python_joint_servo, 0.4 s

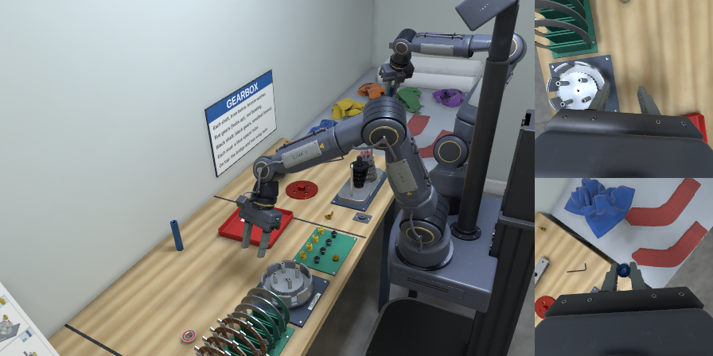R joints 6 -16 1 104 -37 73 -134, 339 -403 260, 27 -31 -91, -76 -65 0, 21. L joints 4 15 -15 98 -44 55 -100, 440 456 110, 9 39 -92, 97 -23 0, 51. Torso joints 456. Base. Camera -97 1165 860, 47 -71 -52, -86 -51 -9
right.servo_j([0.100, -0.277, 0.009, 1.818, -0.644, 1.268, -2.332])
right.gripper.move(0.021)
left.servo_j([0.067, 0.263, -0.258, 1.712, -0.765, 0.964, -1.742])
left.gripper.move(0.051)
torso.move(0.456)
base.move(0.000, 0.000, 0.000)

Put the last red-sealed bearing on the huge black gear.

right.servo_j([0.100, -0.277, 0.010, 1.817, -0.644, 1.269, -2.331])
right.gripper.move(0.000)
left.servo_j([0.283, 0.429, -0.291, 1.433, -0.632, 0.928, -1.931])
